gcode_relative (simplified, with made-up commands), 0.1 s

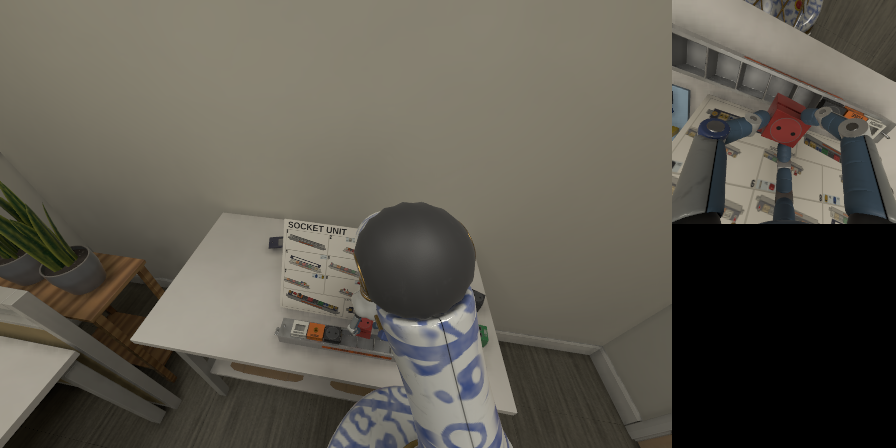R 375 143 126, 0 4 -100, 13 99 4, 42, tips 0 -27 146, 26 15 146, -26 15 146. Base. Camera 21 165 812, 72 12 -69, 16 -99 0

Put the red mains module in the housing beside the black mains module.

G91 G1 X-2.5 Y8.3 Z-4.2 A0.0 B0.0 C1.2 S27.1
